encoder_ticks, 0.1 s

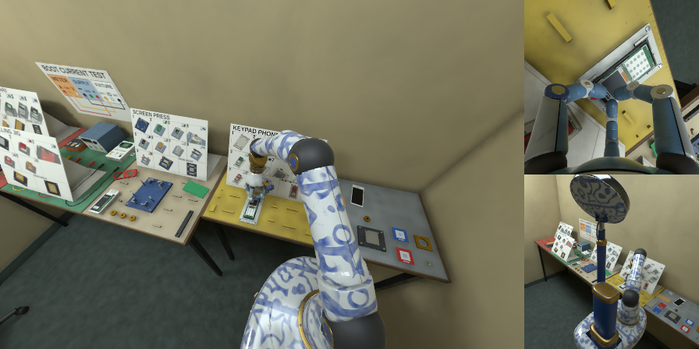R joints -28 52 11 79 4 65 -83, 426 324 30, -34 2 -94, -43 89 17, 13, tips 0 -17 133, 10 6 131, -13 8 133. Torso joints 529. Base. Camera 14 172 727, 62 17 -77, 27 -96 0
1727,2637,2178,2951,2094,2791,1106,13,0,-17,133,10,6,131,-13,8,133,529,0,0,2048

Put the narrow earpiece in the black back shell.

1729,2646,2177,2947,2094,2785,1106,0,0,-14,131,10,6,131,-11,4,131,529,0,0,2048
